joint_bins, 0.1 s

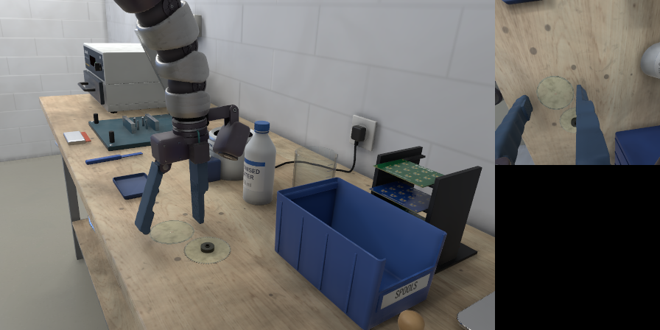R joints -18 18 6 20 -11 14 104, 605 114 24, 5 0 -100, 100 3 5, 100. Torso joints 292. Camera 321 -526 416, 50 79 -37, 85 -52 4

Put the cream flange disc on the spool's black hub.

128 128 128 128 128 127 128 221 128
